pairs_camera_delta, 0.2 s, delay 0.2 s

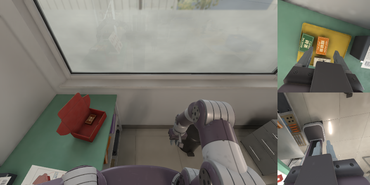R 230 327 718, -2 80 60, 100 1 1, 20. L -770 641 417, -26 71 65, -9 -69 72, 71. Base. Camera 871, 0 -72 -69

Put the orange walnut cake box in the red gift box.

R: position x=-1 y=+0 z=-1 rotation rx=+0.1 ry=+0.0 rz=+0.0 | L: position x=-4 y=+43 z=+42 rotation rx=+0.1 ry=+0.0 rz=+0.0 | base forward=+0 left=+0 turn_left=+0.0
